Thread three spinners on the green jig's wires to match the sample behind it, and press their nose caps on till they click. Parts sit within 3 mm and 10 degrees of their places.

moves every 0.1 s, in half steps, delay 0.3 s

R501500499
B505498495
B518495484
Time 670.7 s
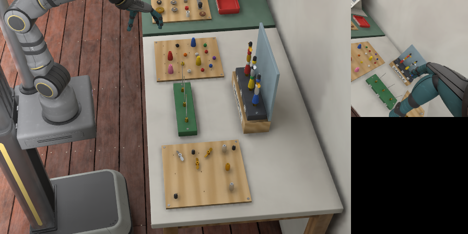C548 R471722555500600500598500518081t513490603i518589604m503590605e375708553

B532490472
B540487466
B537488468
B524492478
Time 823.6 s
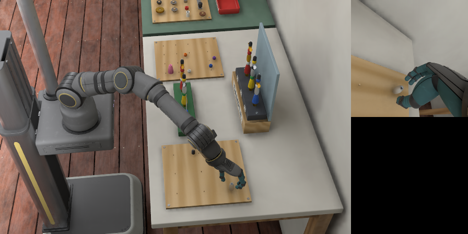C548 R538807459500600500590500456038t512514605i520564606m505564606e458751522

R506526503t500506500i500493500m500494500
R506536503i500493500m500494500
R503536500499500499500t500506500i500493500m500494500
R500524500t500505500i500493500m500494500
R500514500t500505499i500493499m500494499
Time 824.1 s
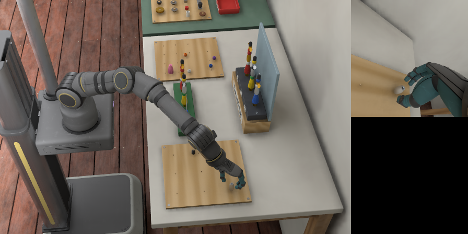C548 R539809460500600500590501456031t512517605i520560606m505561606e458752522

Rt500505499i500492499m500494499
Rt500505500i500493500m500494500
Ri500498500m500495500
Rt500498500i499501499m500495500
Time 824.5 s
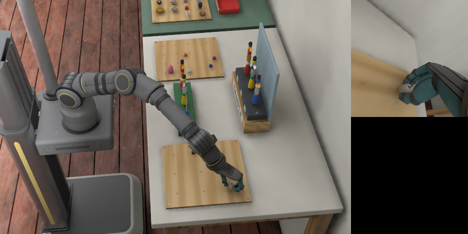C548 R539814460500600500590500456017t512523605i520552606m505553606e459753522

Rt501503499i499496499m500499499
Rt501504499
hold
Rt500504499
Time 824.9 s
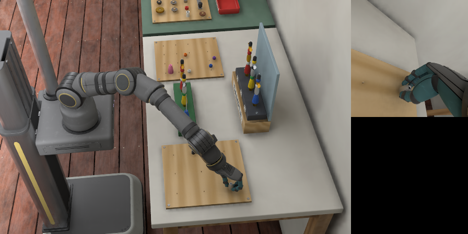C548 R539814460500600500590500456011t512525605i521548606m505549606e459753522

hold
hold
R500484500500498500500
R497466506
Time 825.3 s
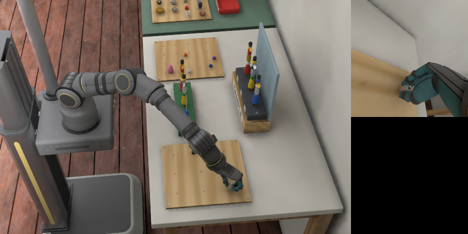C548 R539814460500600500590500456010t513525605i521547606m505549605e459753522

R488440524500492500500e488462524
R477424550500486500500
R464418574500482500500
R457418590500480500500
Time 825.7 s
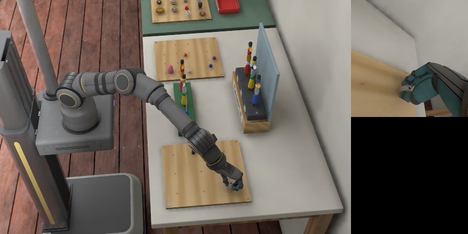C548 R539812460500600500590500457010t512525604i521547606m505549605e458752522

R453424597501478501500
R452428601501478501500
R449432601501478501500
R450436602501478501500
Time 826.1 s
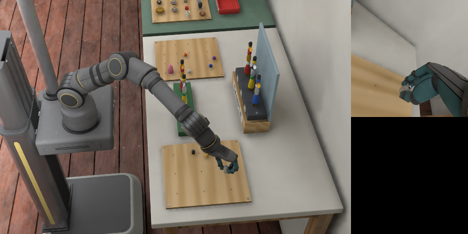C548 R534799470501600499594499465010t512525604i521547606m505549605e453740531

R449438604501478501500
R449442607500478503500
R448446608500478503500
R448452611501478501500
